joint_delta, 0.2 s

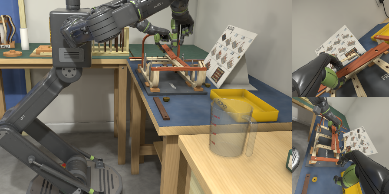R joints 123 71 -98 96 123 -81 -32, 435 -314 1081, 0 0 -100, 49 87 0, 36, tips 15 21 124, 24 73 125, 6 73 125, -10 40 66, -21 39 60. L joints 114 19 -104 123 47 -86 107, 470 -6 1001, 39 -2 -92, -92 5 -39, 21, tips 15 -29 124, 24 -65 125, 6 -65 125, -10 -43 56, -22 -42 51. Torso joints 343. Base. Camera 120 -1477 1264, 16 93 -33, 99 -16 4

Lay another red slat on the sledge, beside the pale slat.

R500500500501500501500501t500500500i500501500m500500500l500500500 L471483475507469463550485t502483495i499508497m500508497r500500500l501501501 B500500500
